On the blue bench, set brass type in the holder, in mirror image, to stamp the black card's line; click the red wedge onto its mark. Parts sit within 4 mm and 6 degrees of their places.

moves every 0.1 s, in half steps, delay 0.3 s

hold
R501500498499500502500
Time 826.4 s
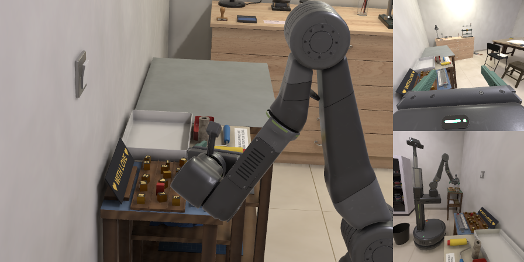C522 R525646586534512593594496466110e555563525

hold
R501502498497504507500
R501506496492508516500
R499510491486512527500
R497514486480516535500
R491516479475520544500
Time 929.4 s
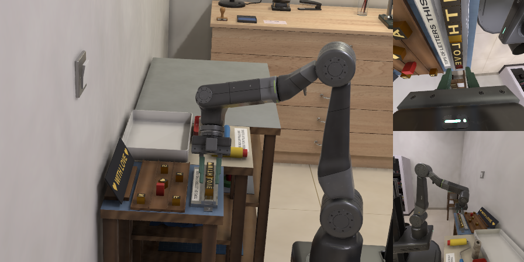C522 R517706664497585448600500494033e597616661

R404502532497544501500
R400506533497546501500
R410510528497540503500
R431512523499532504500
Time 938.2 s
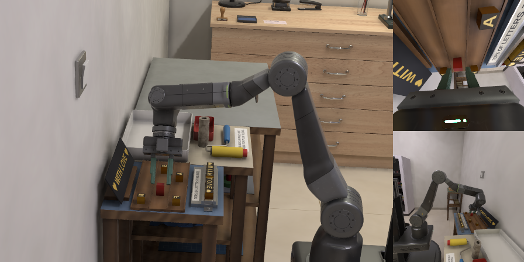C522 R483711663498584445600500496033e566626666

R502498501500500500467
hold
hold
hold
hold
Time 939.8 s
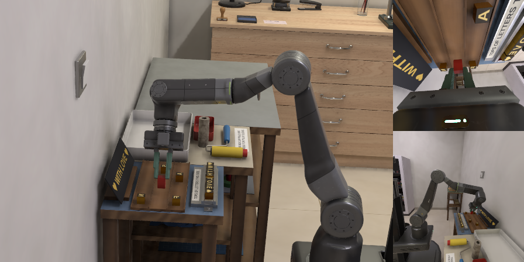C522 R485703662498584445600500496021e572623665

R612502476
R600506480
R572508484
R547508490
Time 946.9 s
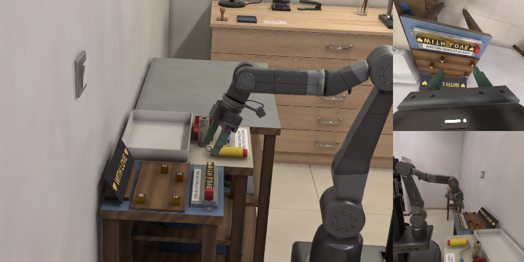C522 R517686674461591489526500403070e628616656

done
